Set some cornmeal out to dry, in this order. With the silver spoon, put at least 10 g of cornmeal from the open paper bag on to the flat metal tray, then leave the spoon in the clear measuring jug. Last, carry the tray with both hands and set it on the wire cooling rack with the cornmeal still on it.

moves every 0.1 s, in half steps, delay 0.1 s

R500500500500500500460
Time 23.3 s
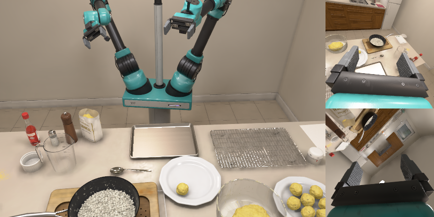C536 R416632583527528408584446509094 L515602523459524412409496541094

R509516479511500499460
R524542445530500498460
R534558420541500500460
R535560415544502500460
R535562415544506500467
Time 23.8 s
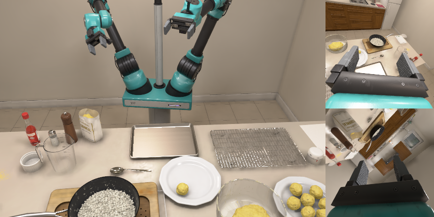C536 R421641570527548417584445496058 L515602523460524412409496541094

R534562417540508501500
R535562415539510503500
R535560415537512505500
R534558417535514508500
R534560417532516508500
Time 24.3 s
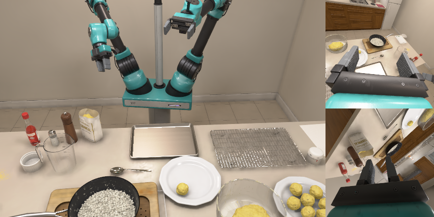C536 R430658547519577439583454469030 L515602523460524412409496541094

R532560415529518508500
R532558415527520511500
R532556415524520512500
R532558415521522512500
R532556415517522514500
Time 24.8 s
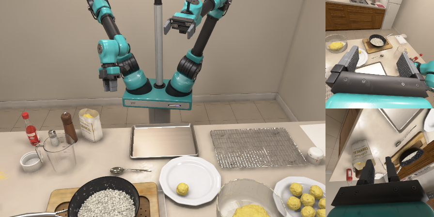C536 R439674524502591459579474444030 L515602523460524412409496541094

R532556415516524515500
R533558414514526514500
R532554415509526515500
R532554413506528515500
R531554414503530515500
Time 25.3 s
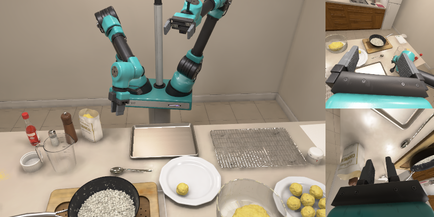C536 R449689500481595474565492424030 L515602523460524412409496541094

R531556414500530516500
R531554414497532516500
R532554413493532515500
R535554412489534514500
R532552415484536513500
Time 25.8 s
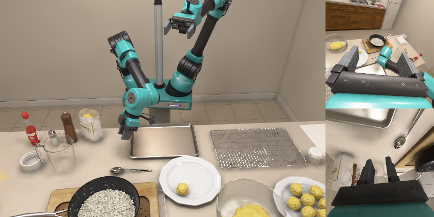C536 R457703477461590482540499408030 L515602523460524412409496541094

R531550417481536511500
R526542426478532508500
R522534438476528504500
R517528450478524502500
R511518470486516502500
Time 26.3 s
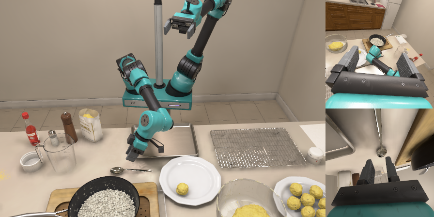C536 R465716456449584480508481402030 L515602523460524412409496541094

hold
hold
hold
R498510499501498493490
R497522497500496484500
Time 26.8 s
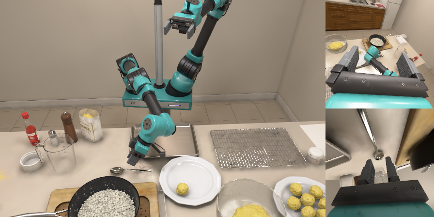C536 R466717454449583479506479402030 L515602523459524412409496541094

R493534497502496476500
R494542498503496471500
R496542499501496480500
R500534500500498490500
R500520500
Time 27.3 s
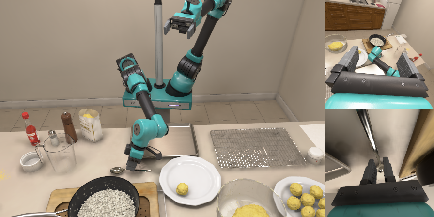C536 R465726454466592479505479402020 L515602523459524412409496541094

hold
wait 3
R500502500
R500506500
R500508500
R500510500
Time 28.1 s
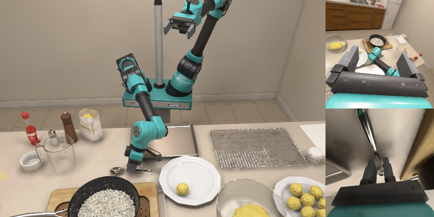C536 R465728454467592479505479402020 L515602523459524412409496541094

R500512500
R500500500
hold
hold
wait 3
R500500500500500500497
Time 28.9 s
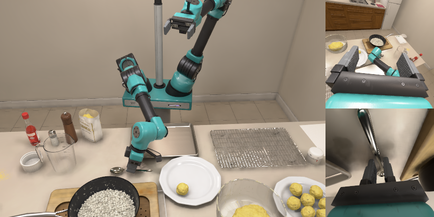C536 R465729454467592479505480402020 L515602523459524412409496541094

hold
R500502500500500500497
hold
R500500500500500500497
hold
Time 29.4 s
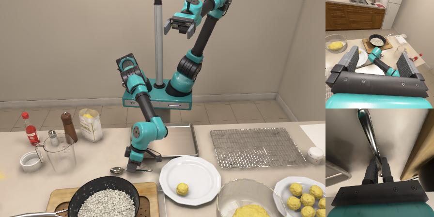C536 R465729454467592479505480402011 L515602523459524412409496541094

R500500500500500500497
hold
hold
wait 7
R486492504
R471486510
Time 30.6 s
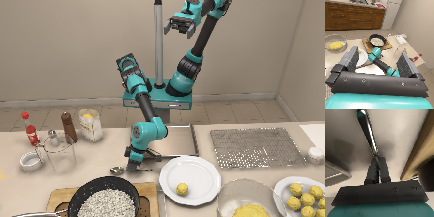C536 R465729454467592479505480402007 L515602523459524412409496541094

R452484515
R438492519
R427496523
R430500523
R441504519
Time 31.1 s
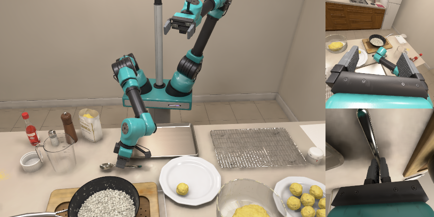C536 R451727458467592479505479402007 L515602523459524412409496541094

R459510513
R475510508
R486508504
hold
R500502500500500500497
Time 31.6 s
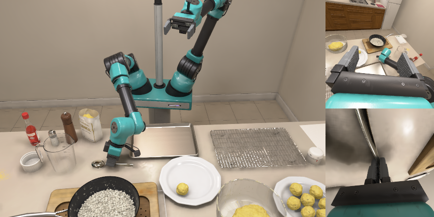C536 R440729462467592479505479402005 L515602523459524412409496541094

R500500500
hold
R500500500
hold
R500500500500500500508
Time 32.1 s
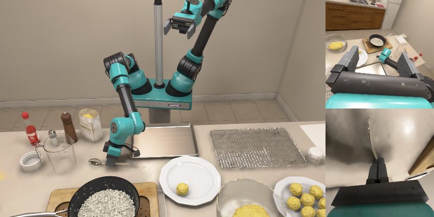C536 R440729462467592479505479402001 L515602523459524412409496541094

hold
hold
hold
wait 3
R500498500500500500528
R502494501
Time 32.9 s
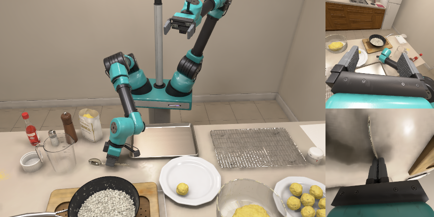C536 R440729462467592479505479402002 L515602523459524412409496541094

R506484502
R509476505
R515470507503500505500
R519466505507502513500
R521472499512502520500
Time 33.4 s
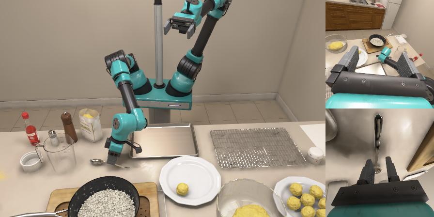C536 R443722463462591481505482402030 L515602523460524412409496541094

R520478498516502525500
R521480496517502527500
R518480497517504527500
R515486497512504523500
R511490499509502515500
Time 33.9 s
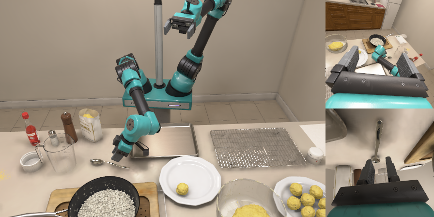C536 R448717462444583494505496400030 L515602523460524412409496541094

R504494501504500508500
R500500500502500504500
hold
hold
R499502502495504496490
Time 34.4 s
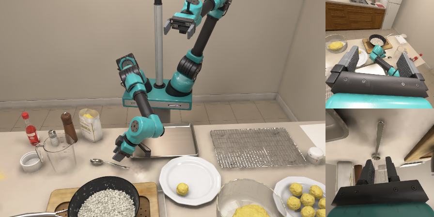C536 R449716462440580497505500400030 L515602523459524412409496541094

R497508500491508492500
R493512502486514486500
R493518502481520482500
R490518502479522481500
R490522502481520482500
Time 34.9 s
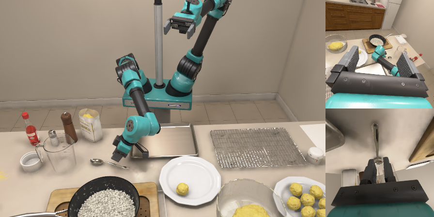C536 R448719462448585494492487401020 L515602523459524412409496541094

R490522502483518483500
R494528501486514486500
R497528500491508492500
R497526500
R500516500
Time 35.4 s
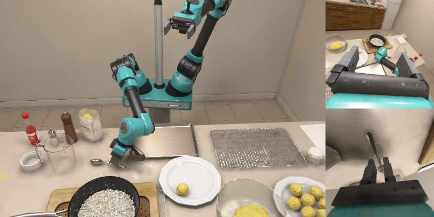C536 R446727463457589488477477405020 L515602523459524412409496541094

R500506500
hold
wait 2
R500502500
R500504500
R500506500
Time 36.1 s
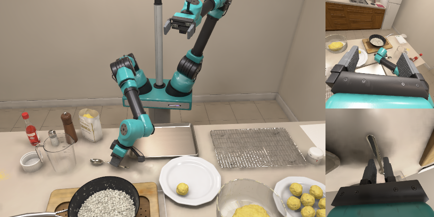C536 R446728463457590488477477405020 L515602523459524412409496541094

R500508500
R500510500
R500510500
R500500500
hold
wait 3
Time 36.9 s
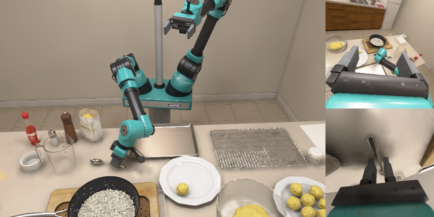C536 R446729463457590489477477405020 L515602523459524412409496541094

hold
R500500500500500500480
R500502500
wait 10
R500488500
R500472500
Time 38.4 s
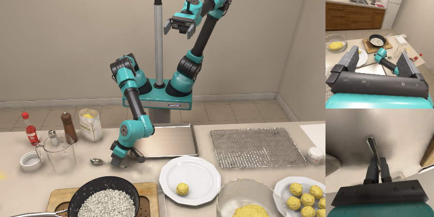C536 R446729463457590488477477405009 L515602523459524412409496541094

R498450499
R497432500500502500500
R491414511498510496500
R482402522495520493500
R473400530495526493500
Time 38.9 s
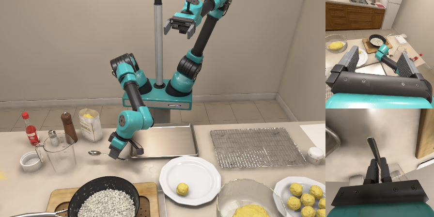C536 R444711465458590490472476407009 L515602523459524412409496541094

R471402536496528492500
R469404539498528490500
R463408542499528492500
R460412547499528492500
R457414550500530490500
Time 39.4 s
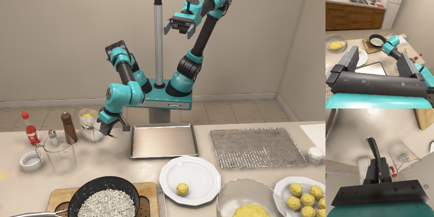C536 R437688474463593496449476417009 L515602523459524412409496541094

R455422556503530490500
R451430561506532489500
R449440564510534490500
R451458561513534490500
R454478558516532493500
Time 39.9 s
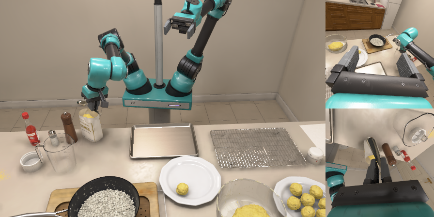C536 R424667490473596509425485435009 L515602523459524412409496541094

R458498556521530494500
R465522546525528494500
R471530539527524496500
R485524521518514499500
R494510508
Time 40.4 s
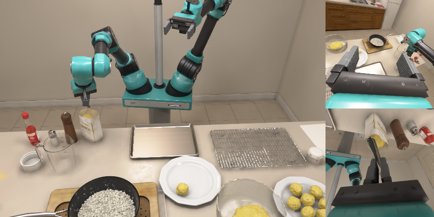C536 R413668504485592535409501457009 L515602523459524412409496541094

hold
R498502499501500498500
hold
hold
R503500497493500497500
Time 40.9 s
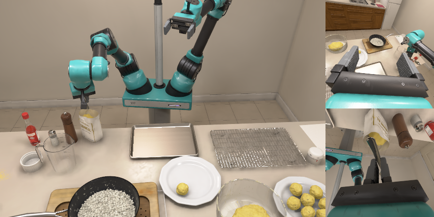C536 R413669504485592537409502458009 L515602523459524412409496541094

R505502494483500492500
R506502492474500487500
R507502488469500485500
R509500489464500484500
R509500489464500484500
